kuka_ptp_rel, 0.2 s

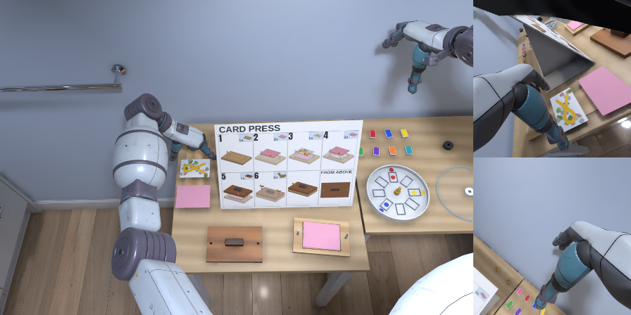R joints 52 47 -17 113 48 -89 28, 702 -329 1217, 14 7 -99, 99 5 14, 119, tips 21 -14 152, 30 130 154, 6 130 155. L joints 63 24 -37 47 80 -93 -95, 775 251 857, -2 0 -100, 22 98 -1, 82, tips 22 12 152, 22 -126 154, 9 -54 93. Torso joints 554. Base. Camera 86 199 1991, 50 -7 -87, -21 -98 -4

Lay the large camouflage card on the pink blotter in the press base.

R: PTP_REL {A1 0.00, A2 0.02, A3 0.01, A4 0.10, A5 0.00, A6 -0.05, A7 0.06}
L: PTP_REL {A1 -0.15, A2 -0.95, A3 -0.10, A4 -2.71, A5 -0.54, A6 1.13, A7 -2.10}
L: GRIP(81.3)
